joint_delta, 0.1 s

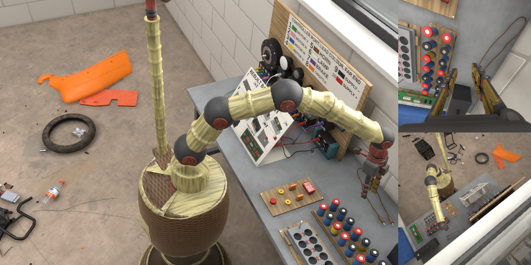R joints 24 28 28 65 -8 53 51, 674 -328 183, 5 -15 -99, 94 33 0, 40. Torso joints 221. Base. Camera -312 -938 1483, 26 64 -72, 93 -37 1

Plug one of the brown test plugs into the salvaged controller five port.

R498498501502499499502500 B499456500
